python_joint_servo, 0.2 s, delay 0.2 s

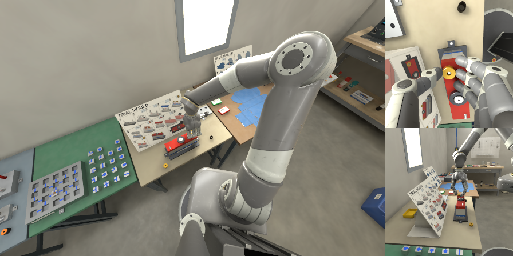R joints 12 36 54 125 -58 49 -147, 417 244 138, 0 0 -100, -88 -47 0, 26, tips 0 -25 176, 30 21 178, 0 24 179, -30 22 178. Torso joints 865. Base. Camera 8 168 859, 51 9 -85, 17 -99 0
arm.servo_j([0.205, 0.629, 0.941, 2.177, -1.019, 0.847, -2.566])
arm.gripper.move(0.026)
arm.move_thumb(0.000, -0.025, 0.176)
arm.move_index(0.030, 0.021, 0.178)
arm.move_middle(0.000, 0.024, 0.179)
arm.move_ring(-0.030, 0.022, 0.178)
torso.move(0.865)
base.move(0.000, 0.000, 0.000)

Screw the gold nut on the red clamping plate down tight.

arm.servo_j([0.166, 0.607, 0.894, 2.178, -0.976, 0.818, -2.309])
arm.gripper.move(0.008)
arm.move_thumb(0.000, -0.010, 0.170)
arm.move_index(0.030, 0.016, 0.176)
arm.move_middle(0.000, 0.015, 0.176)
arm.move_ring(-0.030, 0.017, 0.176)
